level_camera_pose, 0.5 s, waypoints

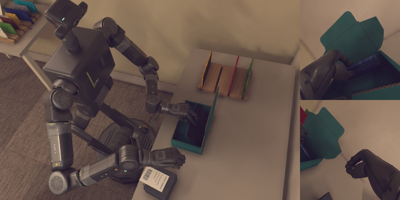R -2 970 337, 50 87 -5, 86 -49 14, 0, tips 15 41 124, 23 50 125, 6 50 125, -10 41 60, -22 40 55. L 81 1086 574, 64 74 -21, -73 67 15, 4, tips 15 -32 125, 25 -50 125, 6 -52 124, -10 -43 56, -22 -42 51. Base. Camera 1174, -10 83 55, 99 12 0
R500743334550587495586451514000t500500500i500500500m500500500r500500500l500500500 L520771393564574479427567515004t500500500i500500500m500500500r500500500l500500500 B500500500

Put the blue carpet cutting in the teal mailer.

Rt501504499i500498499m500498499r501500500 L517776395550585484417552520018t500508499i500486500m500489500r500502502l500500502
